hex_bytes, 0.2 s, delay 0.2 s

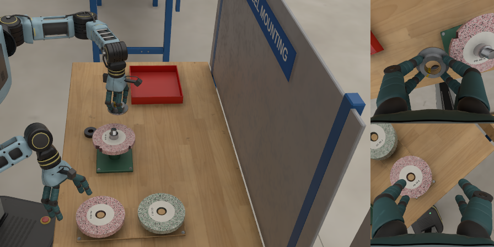R -252 1042 849, 35 90 -24, -57 0 -82, 98, tips 19 -57 131, 19 57 131, -19 58 131, -19 -57 131. L -169 1041 1315, 1 100 0, -20 0 -98, 34, tips 19 26 131, 19 -24 131, -19 -23 131, -19 25 131. Base. Camera 1199, 5 65 76, 100 -8 0

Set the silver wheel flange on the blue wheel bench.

8007FC8008008008001F6800800800800800800800800800800800800795781A0480780BADBD278008008008007F380D80080080080080E802800800800
